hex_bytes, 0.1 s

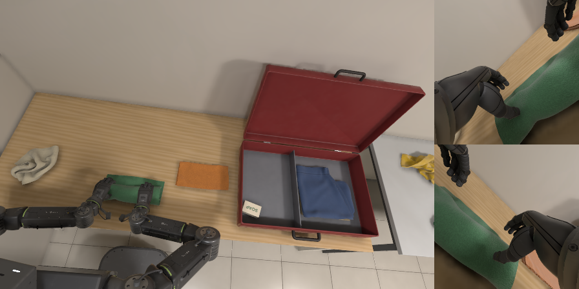R -217 1116 282, -1 93 36, -2 -36 93, 50, tips 12 8 105, 18 70 105, 4 71 105, -10 71 102, -23 73 92. L -375 1117 297, 6 93 36, -16 36 -92, 51, tips 12 -8 105, 17 -71 105, 3 -71 105, -10 -71 102, -23 -73 91. Base. Camera 1965, 11 89 45, 99 -12 0

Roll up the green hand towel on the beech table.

80A7A57F57E980380060280080080080080080080080080080080080080080080080984B7FA80C7FF7FF5F6800800800800800800800800800800800800800800800800800800
